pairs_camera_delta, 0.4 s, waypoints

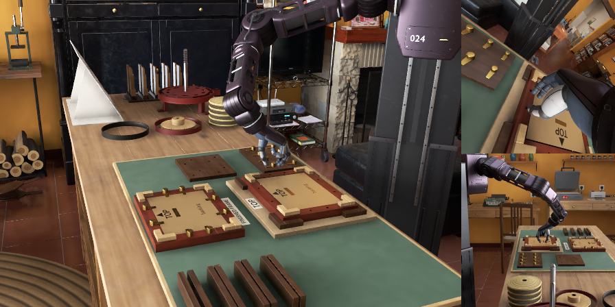R 114 23 1334, 1 93 36, 99 -6 15, 21, tips 12 22 104, 20 56 105, 5 56 105, -8 34 55, -18 33 50. Base. Camera 568, 2 -94 -35

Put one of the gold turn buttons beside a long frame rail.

position x=+2 y=-1 z=+0 rotation rx=-0.1 ry=+0.0 rz=+0.1 grip=+1 thumb thumb_x=+0 thumb_y=+0 thumb_z=+0 index index_x=+0 index_y=+0 index_z=+0 middle middle_x=+0 middle_y=+0 middle_z=+0 little little_x=+0 little_y=+0 little_z=+0 | base forward=-5 left=+31 turn_left=-9.3
